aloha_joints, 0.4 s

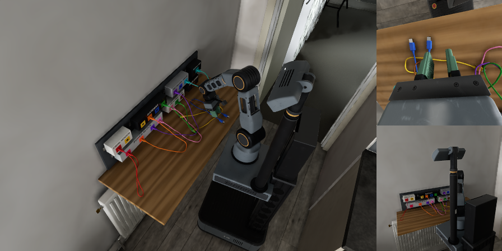R joints 29 13 124 -10 66 165, 297 -163 997, -42 5 -91, 14 99 0, 29. Torso joints 528. Base. Camera 32 859 2099, 26 -59 -76, -91 -40 0
[0.501, 0.221, 2.172, -0.168, 1.158, 2.877, 0.31, 0.528, 0.000, 0.000, 0.000]

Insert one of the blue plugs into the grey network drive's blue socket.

[0.640, 0.305, 2.157, -0.124, 1.103, 2.962, 0.31, 0.528, 0.000, 0.000, 0.000]
